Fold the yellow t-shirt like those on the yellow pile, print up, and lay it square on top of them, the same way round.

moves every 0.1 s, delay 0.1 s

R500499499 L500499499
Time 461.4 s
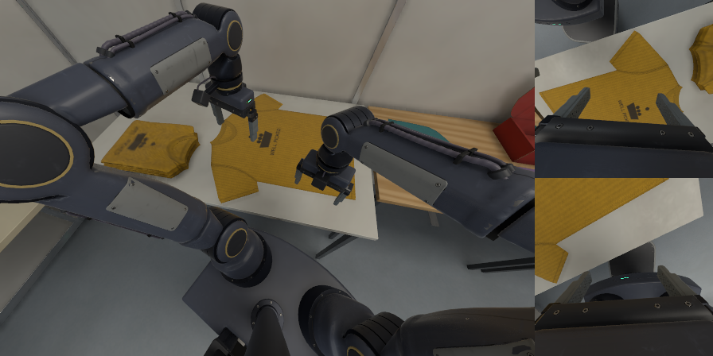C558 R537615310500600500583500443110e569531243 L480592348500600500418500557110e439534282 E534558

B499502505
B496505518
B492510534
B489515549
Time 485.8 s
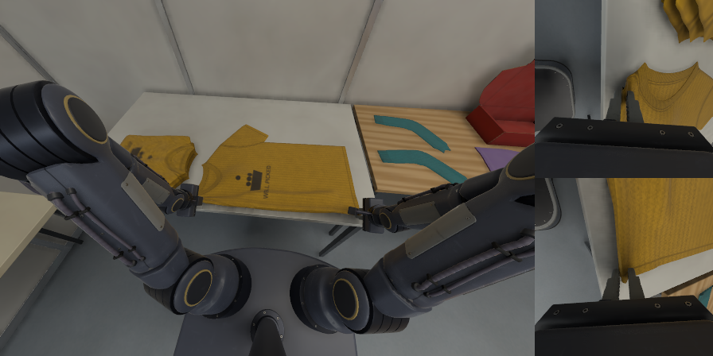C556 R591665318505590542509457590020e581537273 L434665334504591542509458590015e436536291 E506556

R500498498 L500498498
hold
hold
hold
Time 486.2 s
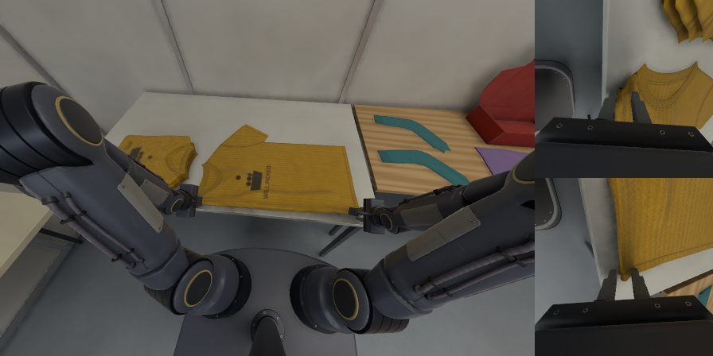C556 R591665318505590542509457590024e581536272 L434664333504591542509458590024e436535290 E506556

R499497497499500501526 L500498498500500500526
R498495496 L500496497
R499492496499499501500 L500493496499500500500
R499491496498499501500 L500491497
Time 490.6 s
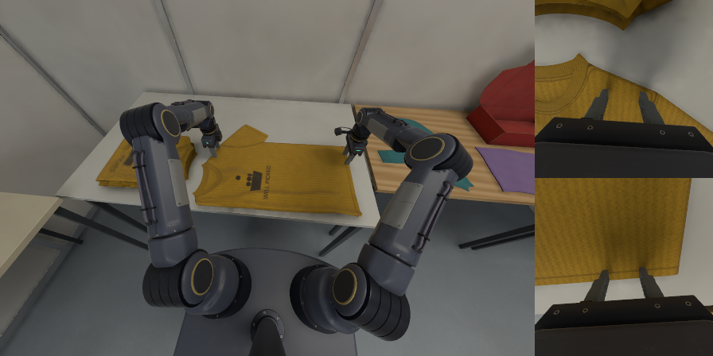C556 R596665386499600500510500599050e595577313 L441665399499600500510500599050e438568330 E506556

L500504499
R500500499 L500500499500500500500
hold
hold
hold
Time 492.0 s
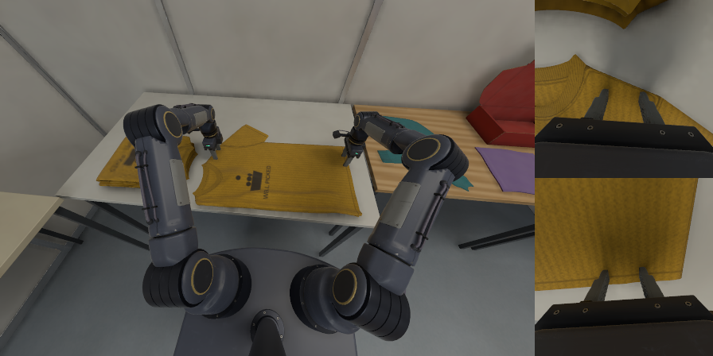C556 R595668387500600500510499599050e595579314 L441668400499600500510500599050e438570332 E506556

hold
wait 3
R500503499500500500490 L500502499500500500490
R500503499500500500490 L500502499500500500490
R499503499500500500490 L500503499500500500490
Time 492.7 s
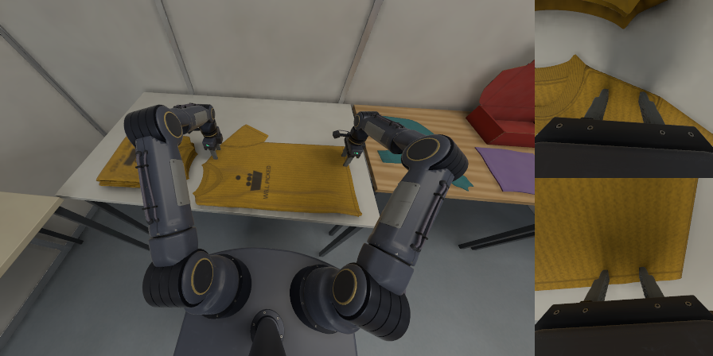C556 R596668387500600500510500599049e595579314 L441668400500600500510500599050e438570332 E506556

R499502499500500500490
R499502499500500500490 L500502498500500500490
R499503499500500500490 L500502498500500500490
R499503498500500501490 L500503499500500500490
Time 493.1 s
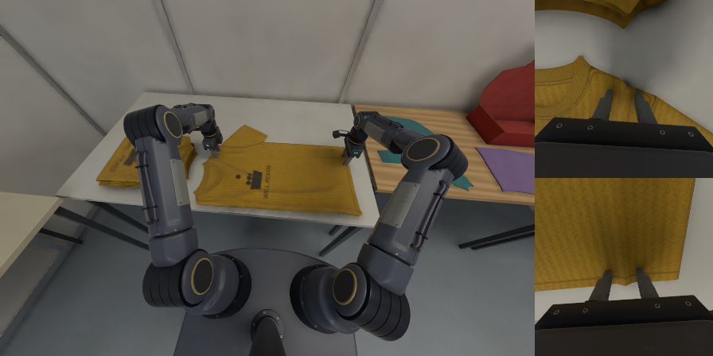C556 R595668387501600500510500599040e595579314 L441668400500600500510500599031e438570332 E506556

L500503499500500500490
R500502499500500500490 L500502499500500500490
R500502499499500500490 L500502498500500500490
R500503499499500500490 L500503499500500500492
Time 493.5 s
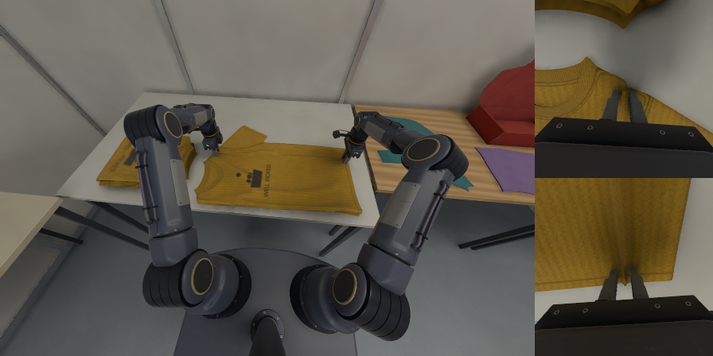C556 R595667387500600500510500599021e595579314 L441668400500600500510500599012e437570332 E506556

R500503499500499500490 L500503499500500500494
R500503498500499500494
R500502498500500500494 L499502498
hold
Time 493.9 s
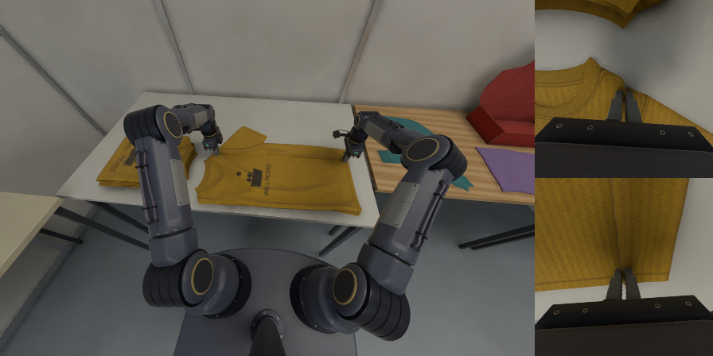C556 R595668387500600500510500599005e595579314 L441668400500600500510500599005e437570332 E506556

R500503498
L500503499500500500490
R500503498500500500490
hold
L500502499
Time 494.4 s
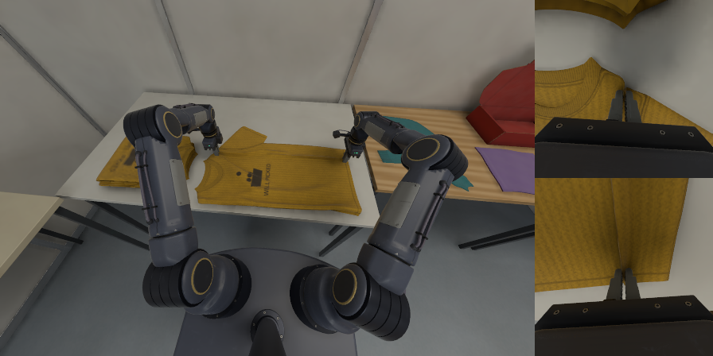C556 R595668387500600501510499599005e595579314 L441668400500600500510500599004e437570332 E506556

hold
hold
hold
L500503498
hold
hold
L500502499
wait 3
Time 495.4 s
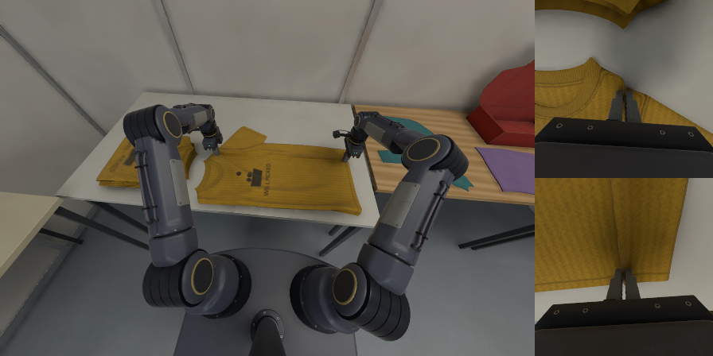C556 R595668387500600501510499599005e595579314 L441668400500600500510500599004e437570332 E506556

R500501498499500500500 L499501498
R500500497 L499500498499500500500
R500496496499500500500 L499496497
R500491495498500500500 L499491495
R500485494 L499484493499500501500
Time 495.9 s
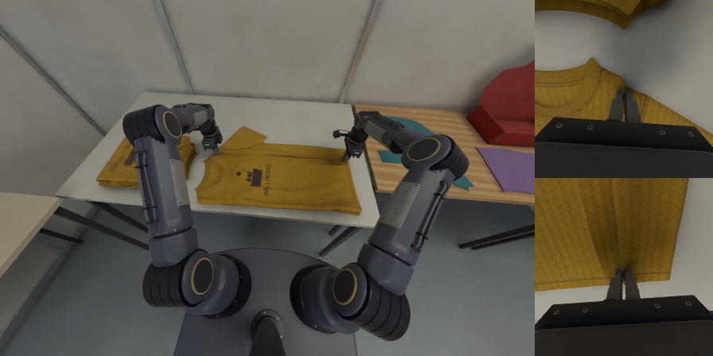C556 R595667386500600499510501599005e595578313 L441667399500600499510501599004e437569331 E506556

R500480492499500500500 L498480492498500501500
R500476489498500500500 L498477490498500500500
R500474488498500500500 L497474488498500500500
R499473487497500500500 L498473487497500500500
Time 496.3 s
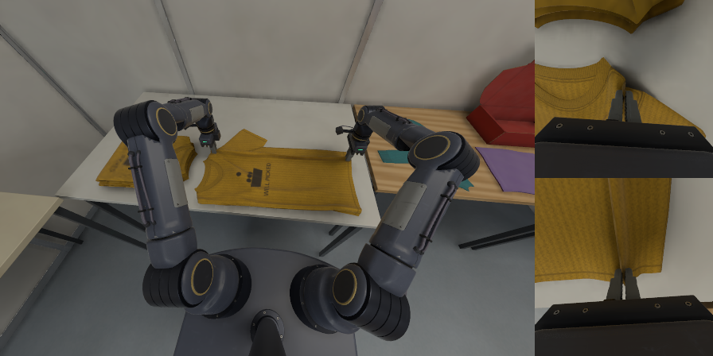C556 R596659383500600497510503599005e595573310 L440659396499600497510503599004e437564327 E506556

R499472485497500501500 L498472485497500500500
R499472484497500501500 L498473484497500500500
R499473483497500500500 L498473482497500500500
R499474482497500500500 L498474481496500500500
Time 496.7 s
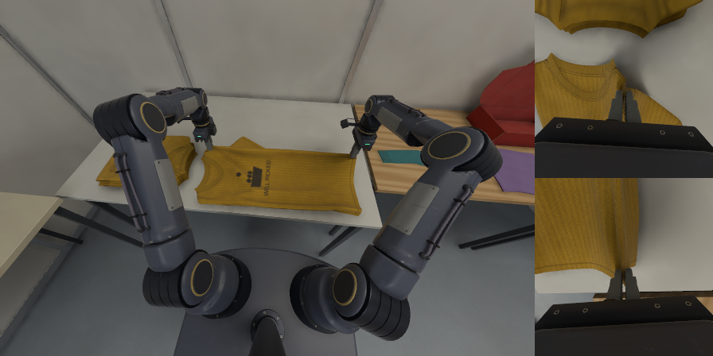C556 R595647377499600493510507599005e595566306 L439647390499600493510507599004e436557322 E506556

R499474480496500500500 L498474480496500501500
R499474479496500500500 L498474480497500501500
R498475478496500500500 L499475479497500500500
R498476478496500500500 L498476478496499500500
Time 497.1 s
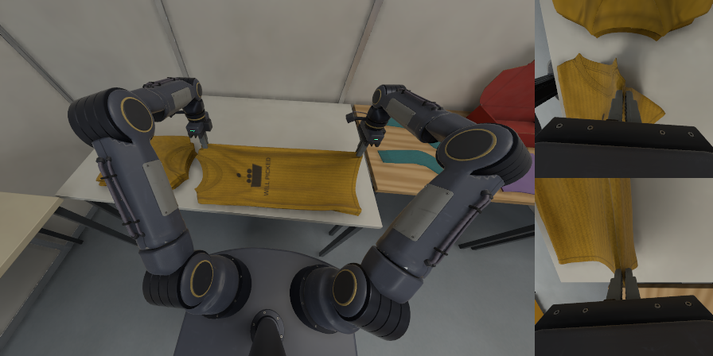C556 R594636369499599488510512599005e594559299 L438636382498599489511511599004e435551315 E506556

R498476477496500501500 L498476477495499500500
R498477477496500501500 L498477477496500501500
R498478477496500500500 L498479477496500501500
R498479477496500500500 L497479477496500500500
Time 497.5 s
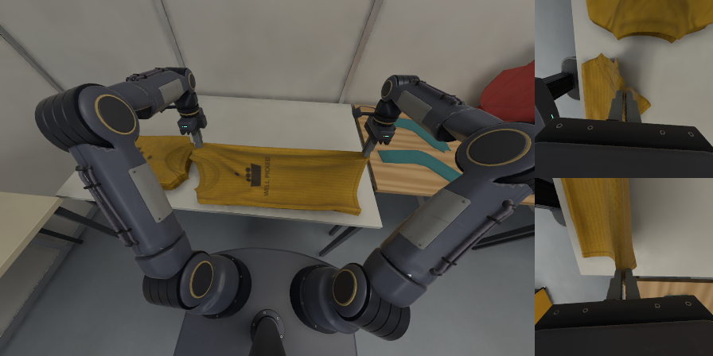C556 R593626360498598483510518598005e594553292 L438626373498599483510517598004e434545307 E506556

R497479476496500500500 L497479476496500500500
R497479475496500500500 L498479474496500500500
R498480474496500501500 L498480474495500501500
R498482475496500501500 L498482475495500501500
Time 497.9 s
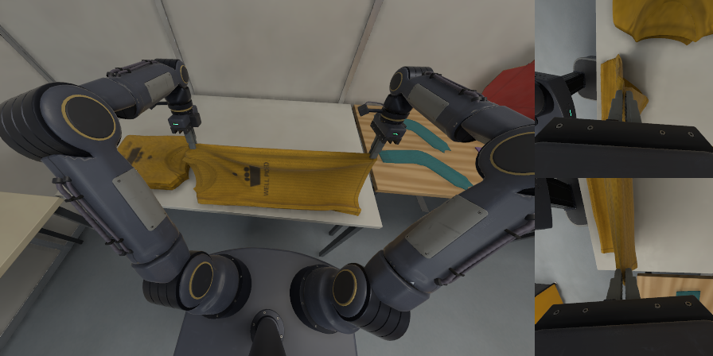C556 R592617350498597477510523597005e593548285 L436617362498597478510522597004e432541299 E506556

R498483475496500500500 L498484476496500500500
R498485478496500500500 L497486478497500500500
R498488481496500500500 L498488480497500500500
R499491485 L499490485497500500500
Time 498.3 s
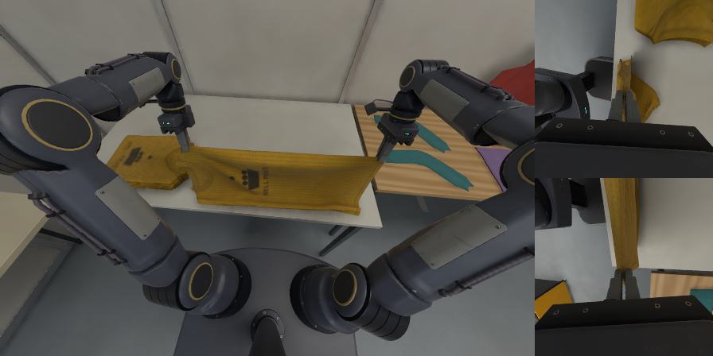C556 R591610340497596472510528595005e592543278 L435610353497596472510528596004e431538292 E506556

R499493489498500500500 L499493489
R500496492 L499496493499500500500
R500498495 L499497495
hold
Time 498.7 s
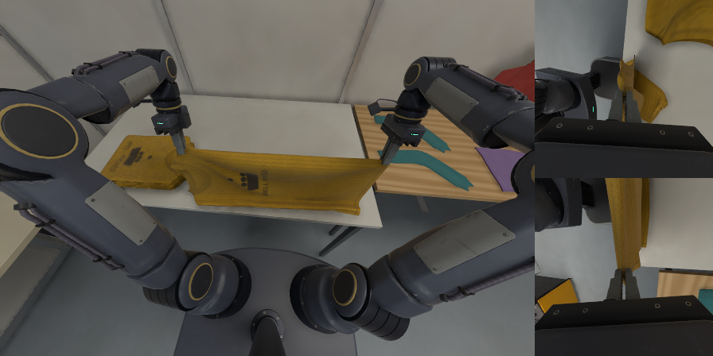C556 R591607335497595469510531594004e591542275 L435607348497595470510531595004e430537289 E506556

hold
hold
R500499499
hold
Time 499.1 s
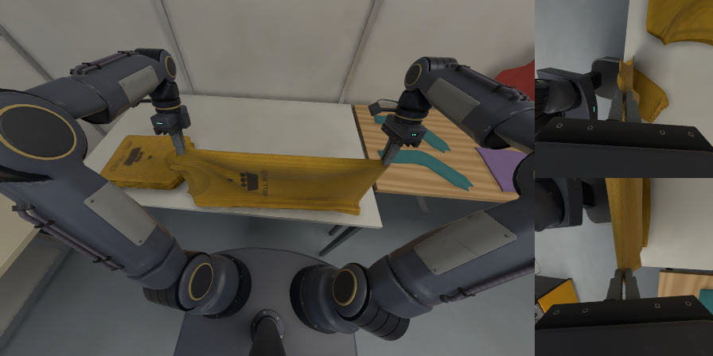C556 R591607334497595469510531594004e591542275 L435607347497595469510531595004e430537288 E506556

hold
hold
hold
hold
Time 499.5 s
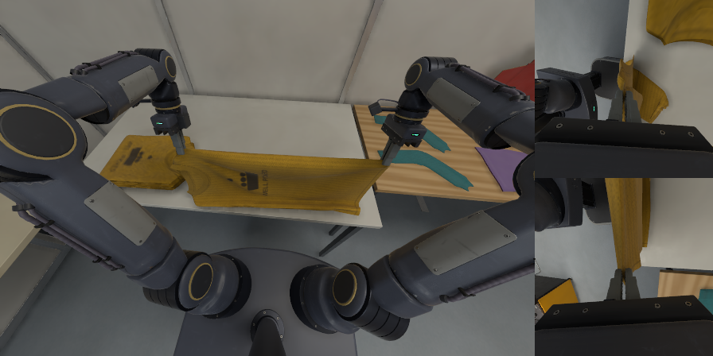C556 R591607334497595469510531594004e591542275 L435607347497595469510531595004e430537288 E506556

hold
hold
hold
hold
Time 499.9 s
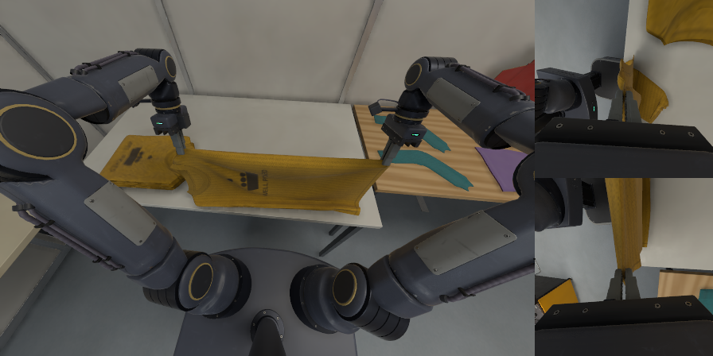C556 R591607334497595469510531594004e591542275 L435607347497595469510531595004e430537288 E506556

hold
R500499497 L500500497499500500500
R499499494499500500500 L500500494
R499500488 L499500488499500501500
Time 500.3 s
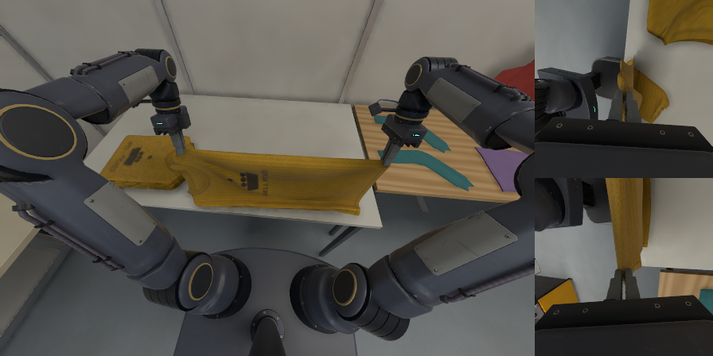C556 R591607334497595469510531594004e591542274 L435607347497595469510532594004e430537288 E506556

R499500482498500501500 L498500483498500501500
R498500479 L497500481498500500500
R498500481498499500500 L497500482498500500500
R499500486 L498499486
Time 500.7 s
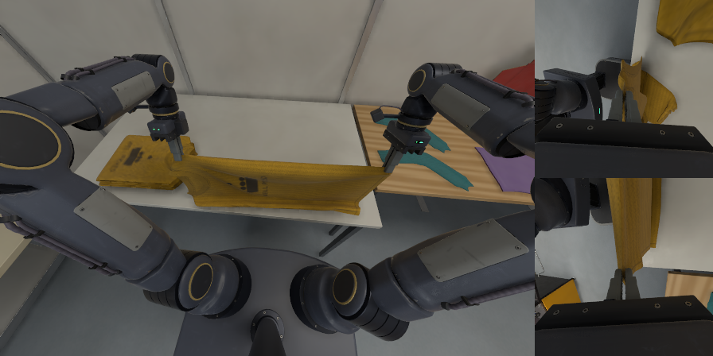C556 R590607327496594467510533594004e590540270 L434607340496594467510534594004e429535284 E506556

R500500492 L499499492
L500500497
R500500500 L500501500
R500502502 L500503502
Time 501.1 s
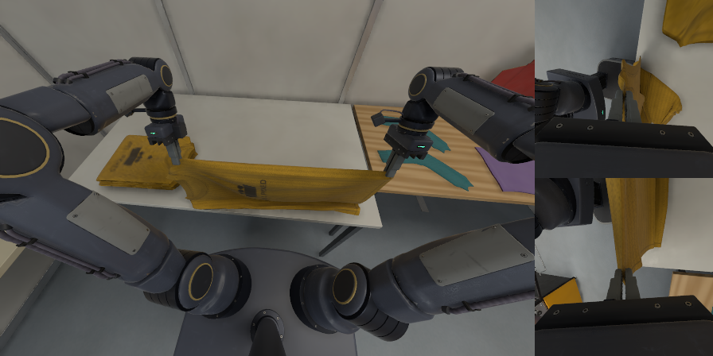C556 R590607324497594466509534593004e589539267 L434607338496594466509534593004e428535281 E506556

R500504504 L500504504
R501507506 L500507506
R501509509 L500509509
R501512511 L501511512
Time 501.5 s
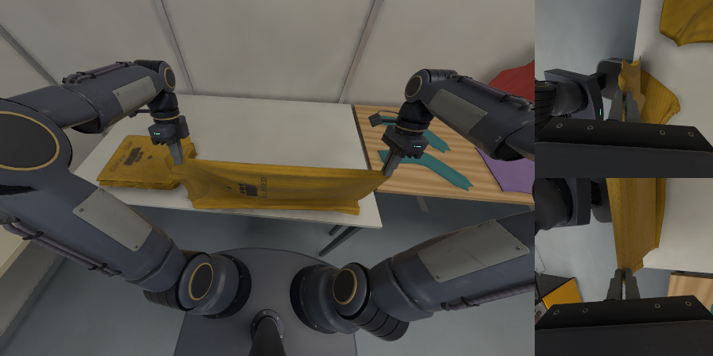C556 R590610327496594466509535593004e590540269 L434610340496594466509534593004e428535284 E506556

R501513513 L501513513
R501515516 L501515515
R501516517 L501516517500500500500
R502517518 L502517518
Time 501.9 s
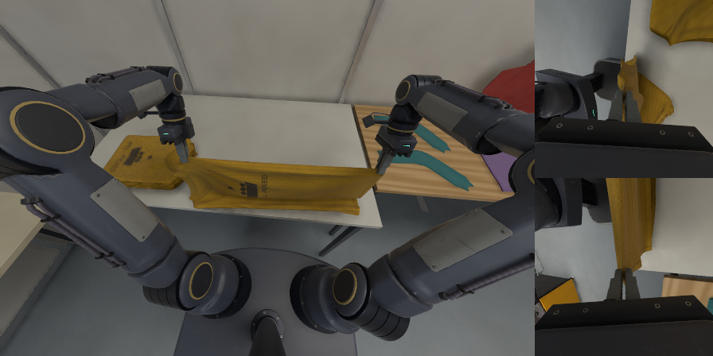C556 R590616333496594465509535593004e592543276 L435616347496594466510535593004e430538291 E506556

R502517519 L502518519
R502518519 L502518519
R501518518 L501518518
R501518518 L501519518
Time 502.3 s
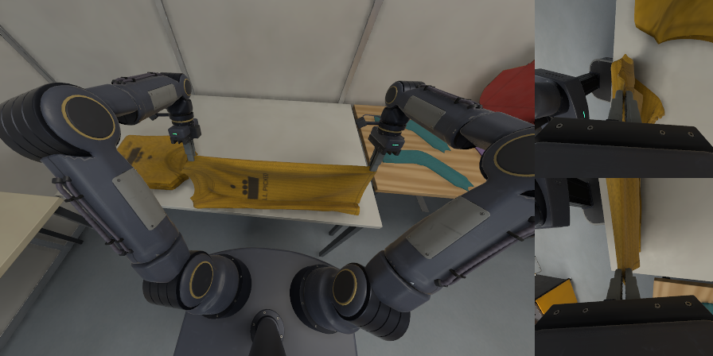C556 R591624342496594465509535593004e593548285 L436624355496594465510535593004e432542301 E506556

R502519518 L501519517
R502519517 L502519517
R502519517e504518519 L502519518
R501519517 L501519517e508515521
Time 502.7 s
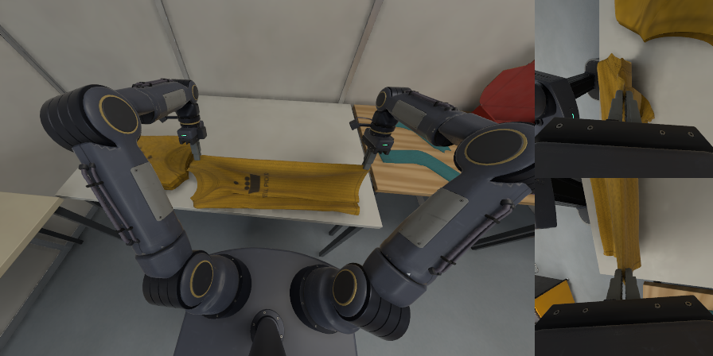C556 R592633350497594465509535593004e594554294 L437633363496594465510535593004e433547310 E506556

R501519517 L501519517
R501518517 L501518517
R502518518 L501519517
R502519518 L501519518
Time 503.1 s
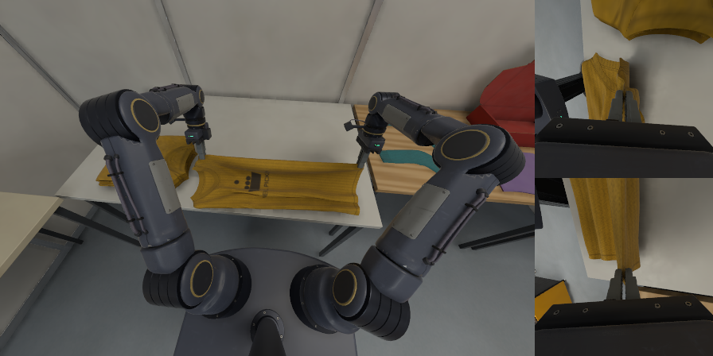C556 R593641358496594465509535593004e595562302 L437641371496594465509535593004e436554318 E506556

R502519517 L502518518
R501518517 L502518517
R501518518 L501518518
R501517518 L501518518
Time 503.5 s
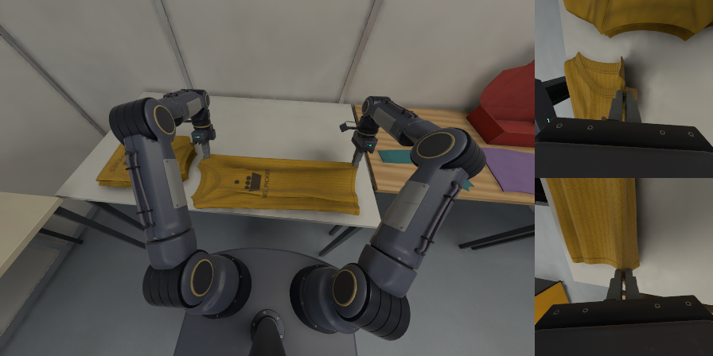C556 R594649366496594465509535593004e594571310 L438650379496594465510535593004e438562326 E506556

R502518519 L502518519
R502517519 L502517518
R502517518 L501517518
R501515517 L501515517
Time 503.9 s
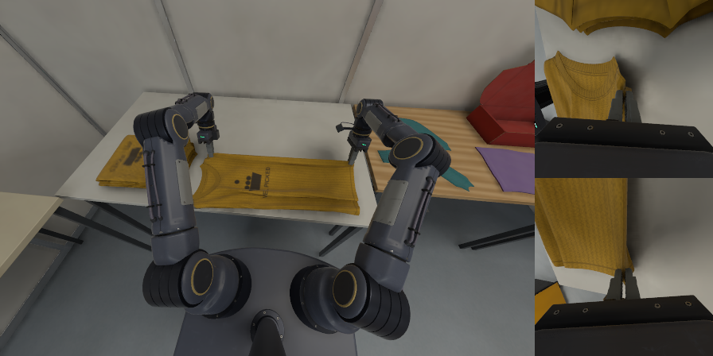C556 R595657375496594465509535593004e591582318 L439658388496594465510535593004e440573334 E506556

R501513515 L502513515
R501510513 L502510513
R501508510 L501508511
R501506508 L500506508
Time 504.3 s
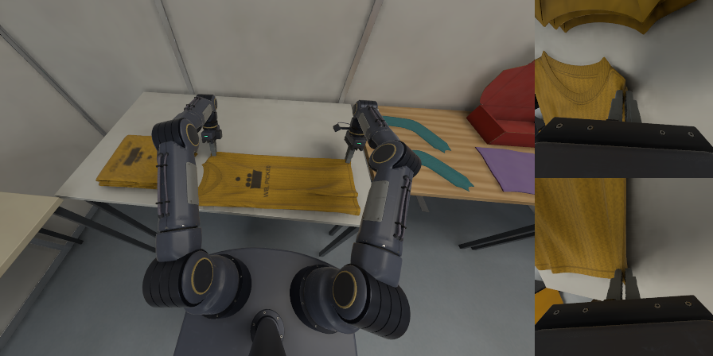C556 R595663381496594466509535593004e586593324 L440663394496594465510535593004e442584339 E506556

R500504506 L500504505
R500502503 L500502503
R500501500 L500501501
hold
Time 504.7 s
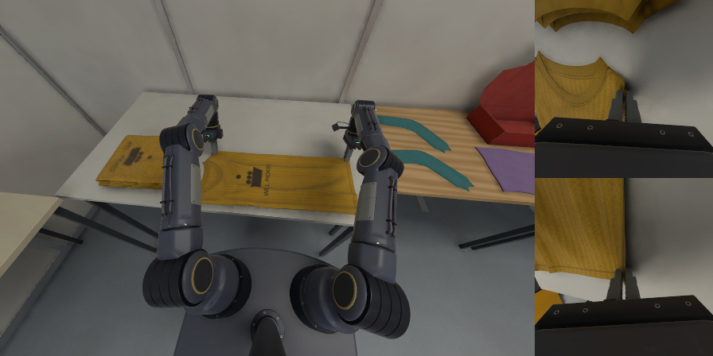C556 R596665384497594466509535593004e582601327 L440665397496594465509535593004e443590341 E506556

hold
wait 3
R499499497
R499499496
R500499497
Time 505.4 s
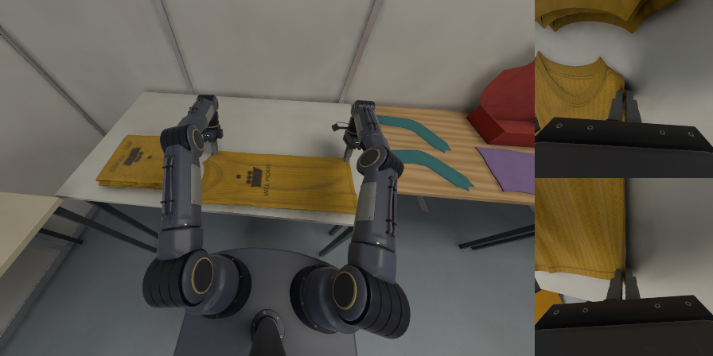C556 R595665384497594466509535593004e582602327 L440665397496594465509535593004e443591341 E506556

hold
hold
hold
R500499499501500500500 L500499500501500500500
R500500500503501500500 L500499502503500500500
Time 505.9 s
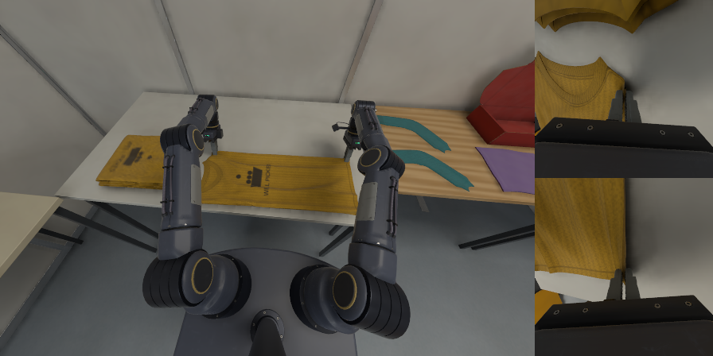C556 R596665384497594466509535593004e582601327 L440665397496594465509535593004e443591341 E506556

R500500502505501500500 L501499503505500500500
R500500503506500500500 L501499504506500499500
R500499503505500500500 L500499504505500499500
R500499502503500500500 L499499502503500500500
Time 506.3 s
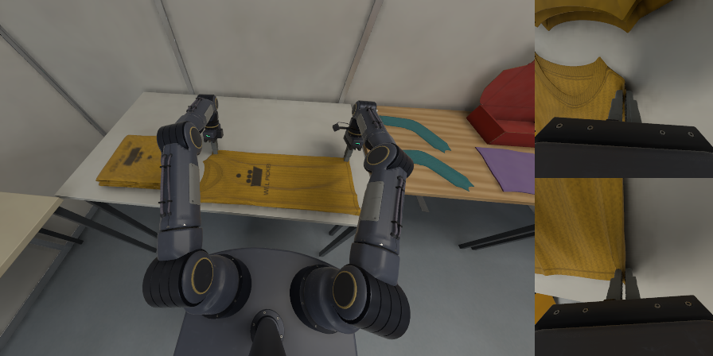C556 R596665385497596472510529595005e585596325 L440665399497596471510529595004e442587340 E506556

L500499500502500500500
R500500499
hold
hold
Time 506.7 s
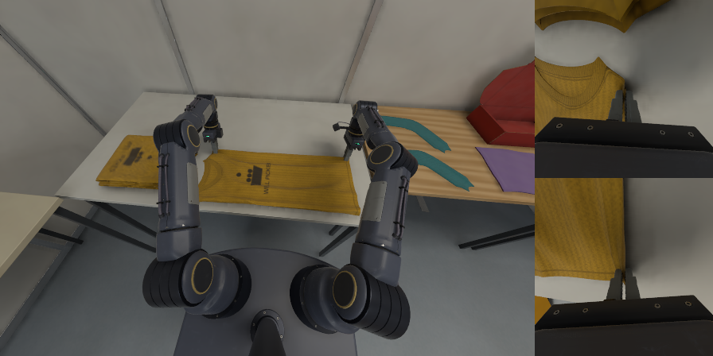C556 R596665386497596474510526596005e586595325 L440665400497597474510526596004e442586339 E506556

hold
R500499499501500499521 L500499500500500500522
R500498500
R500498501 L500498501
R500498501 L500497501
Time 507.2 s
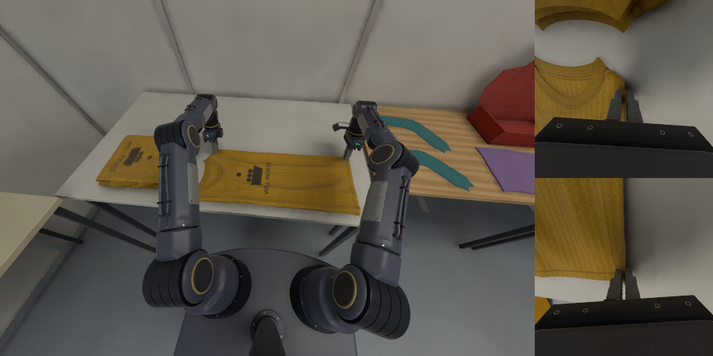C556 R596665387497597475510525596005e586595325 L440665400497597474510526596014e442586340 E506556

R500498500 L501498501
R499498500 L501498500
R499498500
L500498499
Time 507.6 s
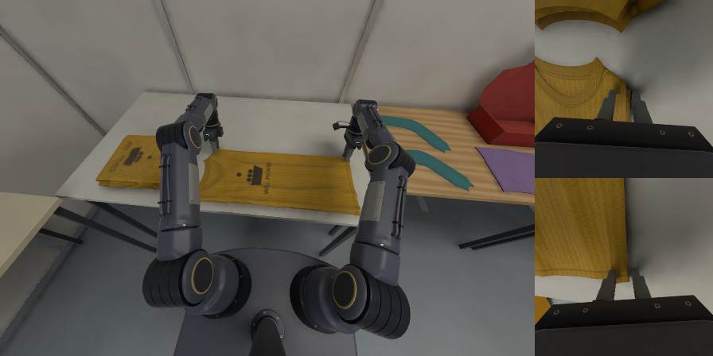C556 R596664387497597475510525596026e585596325 L440664401497597474510526596026e442587340 E506556

R500499498
hold
hold
hold
R500495498e499500501 L500496499e502501502
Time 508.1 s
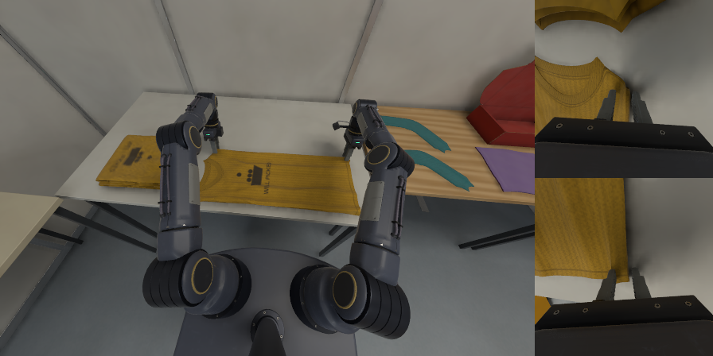C556 R596664388497597475510525596026e585596325 L440664401497597474510526596026e442587340 E506556

R500488498e499493501 L500489499e502494502
R500481498e498486502 L500481499e501487502
R499477498e497483502 L499476498e500483501
R499477499e498484501 L499477498e501484501
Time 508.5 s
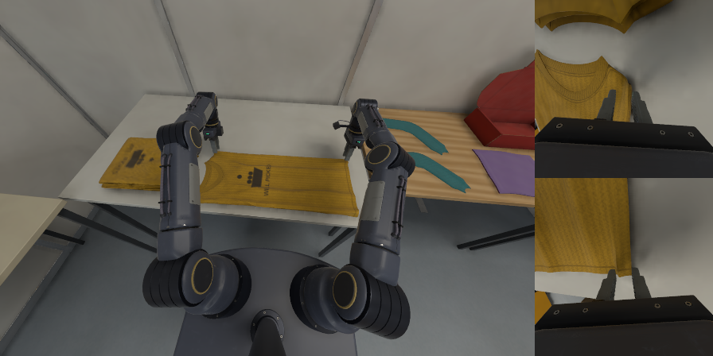C556 R596663387497597475510525596026e585597325 L440663401497597474510526596026e443588340 E506556

R499478499e498485502 L500479499e501485501
R500480498e498484502 L500480499e501485502
R500482498e498485502 L500482498e501486502
R500481498e499485501 L500481498e501486502
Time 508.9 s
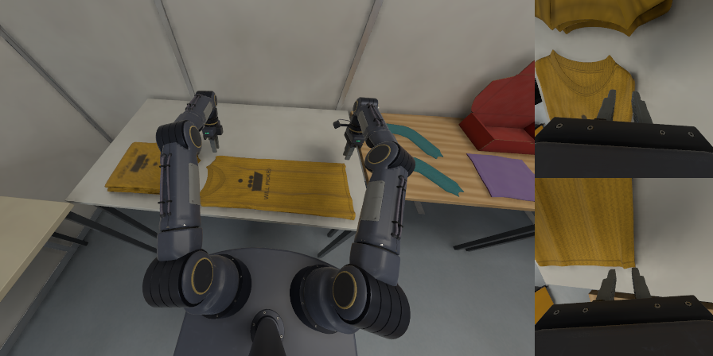C556 R596662388497597475510526596026e584596325 L440662401497597474510526596026e443588340 E506556

R499482498e499486502 L500481499e501486502
R499482498e499486502 L500481499e501486502
R500481498e498485502 L500481498e500485502
R500481498e498485502 L500481498e500485502
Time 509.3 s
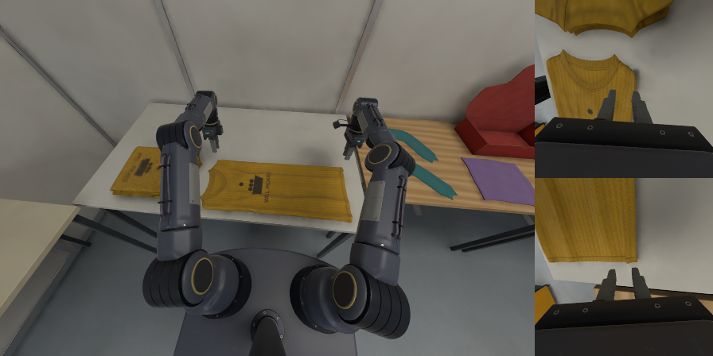C556 R596662388497597475510526596026e585596325 L440662401497597474510526596026e443588340 E506556

R499481498e498485502 L500481498e501486502
R499483498e498487502 L500483498e501487502
R500487498e499490502 L500488498e501490503
Re499496502 Le501496503
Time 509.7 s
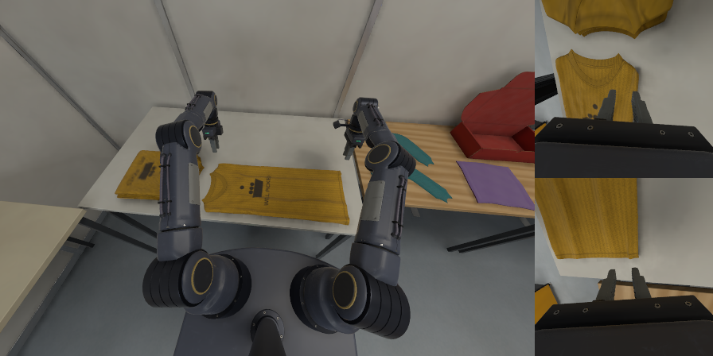C556 R596662388497597475510525596026e584596325 L440662401497597474510526596026e443587340 E506556

hold
hold
hold
hold
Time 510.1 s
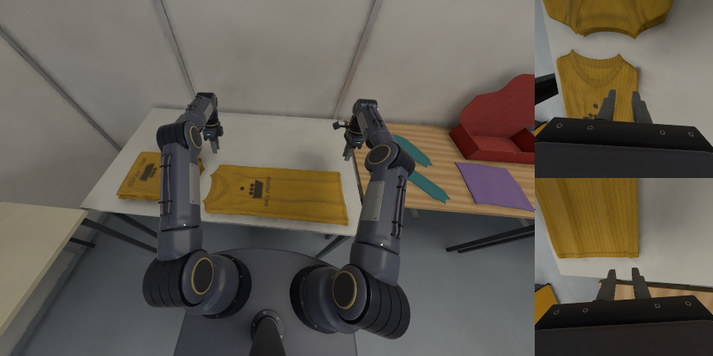C556 R596664387497597475510526596026e585596325 L440664401497597474510526596026e443587340 E506556

R498499498500499500534 L501498497500500500534
R496499499500498500500 L502499495501499500500
R493500498501496500500 L504499492501496501500
R490500497502495501500 L506499487501494502500
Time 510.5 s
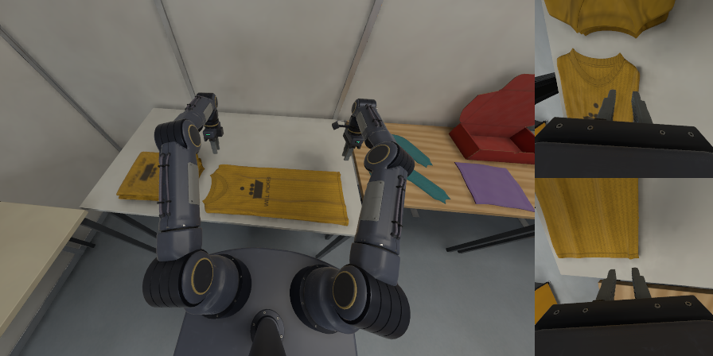C556 R595664388498597475508525596031e584596325 L441664400498597475508525596032e443585339 E506556

R486500498502492502500 L509498482502492502500
R482500498503489503500 L513499478503489502500
R477502498503487503500 L516500473504487503500
R474502498504485503500 L519500468504485503500
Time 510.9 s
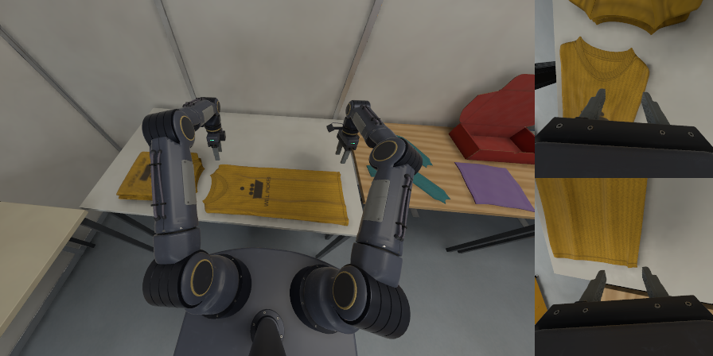C556 R588664387498597478494522597060e585590324 L446664392498597478494522597060e443575335 E506556

R472503498504483503500 L521500468504483503500
R470503498504483503500 L523501468504482503500
R470504498504483503500 L523502468504483503500
R470504499504483503500 L524502469503483502500
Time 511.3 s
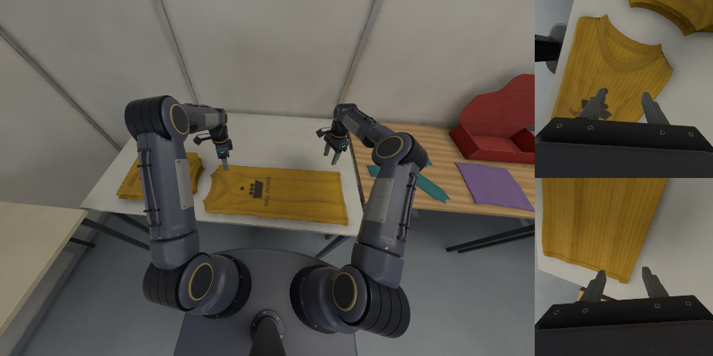C556 R576666387499599483469516594060e583585323 L455665378498599484468515594060e446561326 E506556

R470504499504483503500 L525502470503483502500
R470505500503483502500 L525503472503483502500
R471505500503483502500 L525503473503483502500
R471505499503483502500 L526504475503483501500
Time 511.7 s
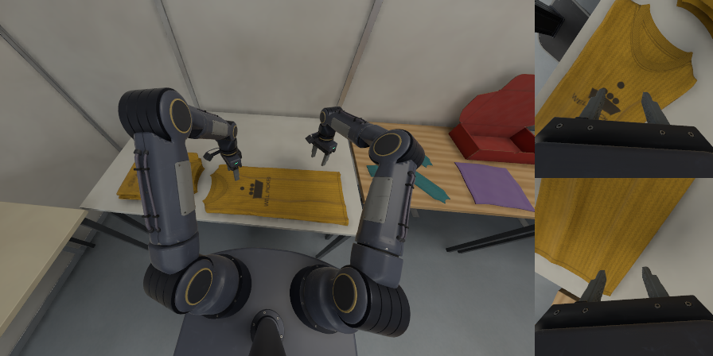C556 R562669388499599488445510583060e580583323 L466666366498599488445509583060e452553320 E506556

R471506499503483501500 L528504475503483501500
R470506500503483501500 L528505476503483501500
R470506501503483502500e491506506 L529506477502483501500
R471507500503483502500e492507506 L530508477502483501500
